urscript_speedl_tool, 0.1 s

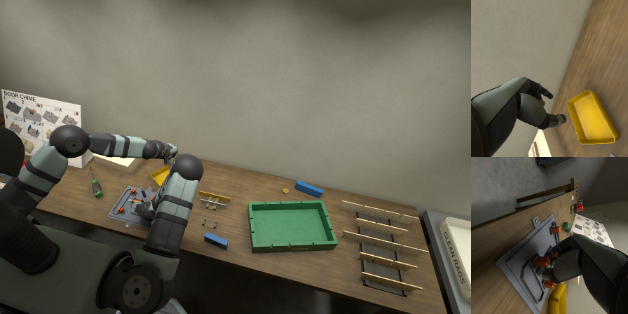R -341 939 549, 8 89 45, -98 -2 22, 11, tips 13 23 104, 13 57 105, 6 36 58, -8 34 51. L -257 823 751, -26 96 14, -45 1 -89, 25, tips 12 -13 105, 13 -65 106, 5 -37 62, -8 -34 55. Base. Camera 972, 3 72 69, 100 -5 0

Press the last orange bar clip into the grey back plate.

speedl(in_tool([0.000, 0.000, 0.000, 0.00, 0.00, 0.00]), a=5) # right
rq_move(219) # right
set_thumb([0.000, 0.000, 0.000]) # right
set_index([0.000, 0.000, 0.000]) # right
set_middle([0.000, 0.000, 0.000]) # right
set_ring([0.000, 0.000, 0.000]) # right
speedl(in_tool([0.000, 0.000, 0.000, 0.00, 0.00, 0.00]), a=5) # left
rq_move(176) # left
set_thumb([0.000, 0.000, 0.000]) # left
set_index([0.000, 0.000, 0.000]) # left
set_middle([0.000, 0.000, 0.000]) # left
set_ring([0.000, 0.000, 0.000]) # left
set_base([0.000, 0.000, 0.00])
